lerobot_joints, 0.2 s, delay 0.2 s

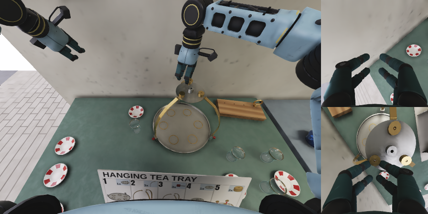R joints 113 23 -105 76 111 -90 -103, 534 -100 315, 1 0 -100, -89 45 -1, 16, tips 18 -15 131, 19 18 131, -19 11 130, -19 -12 129. L joints 102 67 -78 103 77 -79 81, 579 327 409, 64 0 -77, -54 -71 -45, 21, tips 19 18 131, 19 -18 131, -19 -18 131, -19 18 131. Torso joints 682. Base. Head 0 52. Camera 129 1 634, 61 0 -79, 0 -100 0
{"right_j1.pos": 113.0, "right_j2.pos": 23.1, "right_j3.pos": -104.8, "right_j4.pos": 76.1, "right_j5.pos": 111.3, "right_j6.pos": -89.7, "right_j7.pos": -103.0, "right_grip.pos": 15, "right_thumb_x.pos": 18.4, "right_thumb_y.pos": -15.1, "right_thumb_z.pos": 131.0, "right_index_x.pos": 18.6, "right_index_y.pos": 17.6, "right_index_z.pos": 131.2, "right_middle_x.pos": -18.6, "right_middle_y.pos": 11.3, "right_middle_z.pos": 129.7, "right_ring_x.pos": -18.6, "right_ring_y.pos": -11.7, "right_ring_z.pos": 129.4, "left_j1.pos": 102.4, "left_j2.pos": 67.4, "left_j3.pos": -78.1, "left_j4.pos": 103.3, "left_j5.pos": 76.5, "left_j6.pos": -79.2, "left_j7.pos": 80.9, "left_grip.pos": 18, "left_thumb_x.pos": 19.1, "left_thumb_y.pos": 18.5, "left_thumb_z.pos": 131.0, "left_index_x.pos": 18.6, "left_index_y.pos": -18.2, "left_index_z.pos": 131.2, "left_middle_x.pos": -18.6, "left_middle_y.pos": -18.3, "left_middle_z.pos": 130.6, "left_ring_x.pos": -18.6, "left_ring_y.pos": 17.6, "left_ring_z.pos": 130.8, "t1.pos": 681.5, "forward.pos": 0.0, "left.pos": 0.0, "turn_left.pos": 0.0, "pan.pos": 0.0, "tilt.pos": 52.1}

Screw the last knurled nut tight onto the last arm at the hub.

{"right_j1.pos": 112.4, "right_j2.pos": 23.4, "right_j3.pos": -105.0, "right_j4.pos": 76.9, "right_j5.pos": 110.8, "right_j6.pos": -88.9, "right_j7.pos": -102.6, "right_grip.pos": 2, "right_thumb_x.pos": 18.4, "right_thumb_y.pos": -13.2, "right_thumb_z.pos": 131.0, "right_index_x.pos": 17.6, "right_index_y.pos": 14.6, "right_index_z.pos": 130.1, "right_middle_x.pos": -18.6, "right_middle_y.pos": 14.4, "right_middle_z.pos": 130.7, "right_ring_x.pos": -18.6, "right_ring_y.pos": -13.7, "right_ring_z.pos": 130.4, "left_j1.pos": 102.4, "left_j2.pos": 67.4, "left_j3.pos": -78.1, "left_j4.pos": 103.3, "left_j5.pos": 76.5, "left_j6.pos": -79.2, "left_j7.pos": 80.9, "left_grip.pos": 18, "left_thumb_x.pos": 19.1, "left_thumb_y.pos": 18.6, "left_thumb_z.pos": 131.1, "left_index_x.pos": 18.6, "left_index_y.pos": -18.9, "left_index_z.pos": 131.3, "left_middle_x.pos": -18.6, "left_middle_y.pos": -18.9, "left_middle_z.pos": 130.6, "left_ring_x.pos": -18.6, "left_ring_y.pos": 17.6, "left_ring_z.pos": 130.9, "t1.pos": 681.6, "forward.pos": 0.0, "left.pos": 0.0, "turn_left.pos": 0.0, "pan.pos": 0.0, "tilt.pos": 52.1}
